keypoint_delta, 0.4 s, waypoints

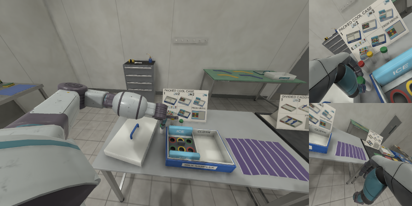R 568 468 -60, 0 100 1, 63 -1 78, 60, tips 22 18 153, 30 98 155, 6 98 155. L 63 589 574, 0 100 1, -10 1 -100, 25, tips 22 -34 153, 30 -79 154, 6 -80 154. Base. Head 39 34. Camera 699, 0 56 83, 100 0 0

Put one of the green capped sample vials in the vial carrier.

R500500501496500494502501501t500500500i500500500m500500500 L503411492500501514498501485t501491498i500507498m500504499 B500500500
